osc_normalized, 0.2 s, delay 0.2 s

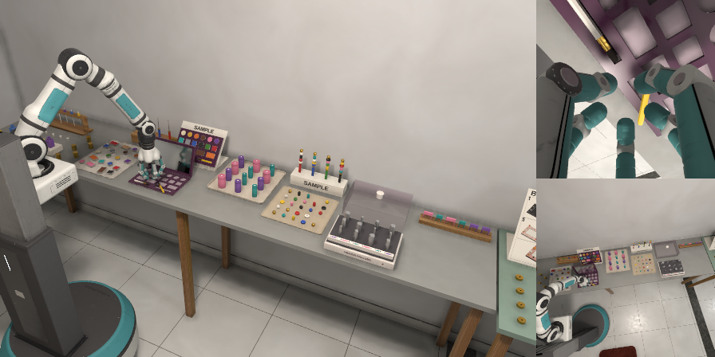R 484 -212 79, 0 0 -100, 6 -100 0, 36, tips 0 -26 146, 25 -8 146, 15 21 146, -15 21 146, -25 -8 146. Base. Camera -910 -1374 1219, 78 32 -55, 40 -92 4

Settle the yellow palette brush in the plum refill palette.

[-0.002, -0.060, -0.004, 0.001, 0.000, 0.387, 0.54, 0.000, 0.000, 0.000, 0.000, 0.000, 0.000, 0.000, 0.000, 0.000, 0.000, 0.000, 0.000, 0.000, 0.000, 0.000, 0.000, 0.000, 0.000]
